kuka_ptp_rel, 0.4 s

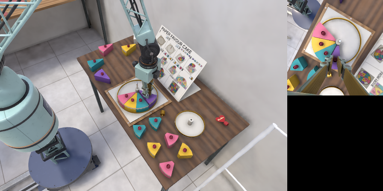R joints 23 45 117 -1 17 -133, 654 -262 104, 0 -1 -100, 93 37 0, 18. Torso joints 201. Base. Camera 265 -797 971, 33 49 -80, 83 -56 0

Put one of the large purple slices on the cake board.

PTP_REL {A1 -0.03, A2 1.13, A3 0.04, A4 -0.05, A5 -1.17, A6 0.08}
GRIP(12.4)
